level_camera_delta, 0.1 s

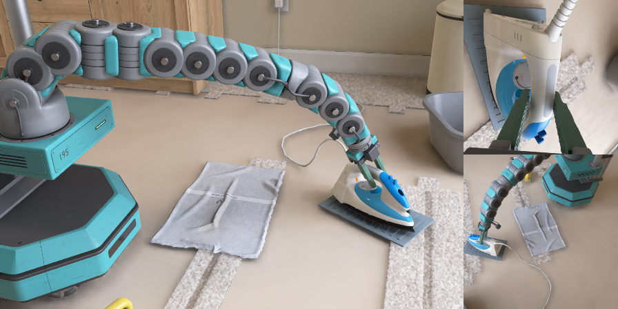R 361 774 1248, 44 88 17, 73 -46 51, 34. Camera 885, -3 48 88, 100 5 0

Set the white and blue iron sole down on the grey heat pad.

R494504499505499494466
